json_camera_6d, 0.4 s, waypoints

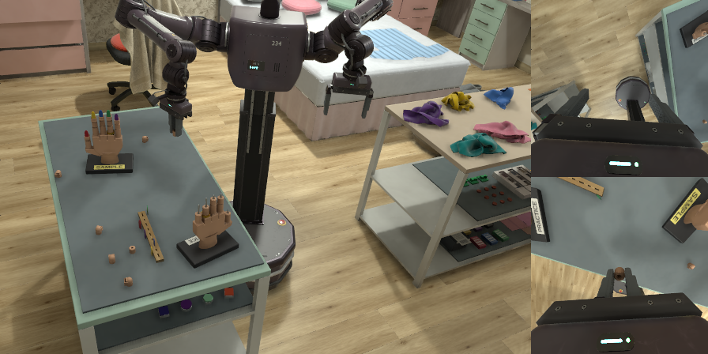R -308 -158 1681, -11 80 59, -76 -45 47, 19. L 249 -203 1533, -10 80 59, -100 -8 -6, 110. Base. Camera 1978, 10 -80 -59
{"right": {"position": [-0.308, -0.158, 1.681], "rotation": [-0.638, 0.396, -0.660, -0.762, -0.447, 0.469], "gripper": 0.019}, "left": {"position": [0.249, -0.203, 1.533], "rotation": [0.006, 0.592, -0.806, -0.995, -0.077, -0.063], "gripper": 0.110}, "base": [0.000, 0.000, 0.000]}

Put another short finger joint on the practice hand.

{"right": {"position": [-0.266, -0.164, 1.687], "rotation": [-0.598, 0.423, -0.681, -0.796, -0.418, 0.439], "gripper": 0.000}, "left": {"position": [0.249, -0.203, 1.533], "rotation": [0.006, 0.593, -0.805, -0.995, -0.077, -0.064], "gripper": 0.110}, "base": [0.000, 0.000, 0.000]}
